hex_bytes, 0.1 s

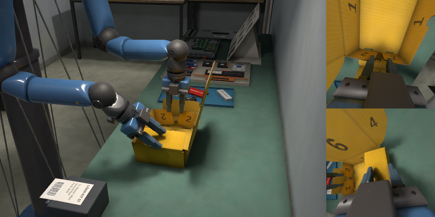R -24 553 842, 68 72 11, -24 36 -90, 44. L 35 573 1070, -3 100 1, -97 -3 26, 36. Base. Camera 657, -1 47 88, 100 2 0

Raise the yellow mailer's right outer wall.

8037FB7FE80080080091F8008008008008008009AA800800800
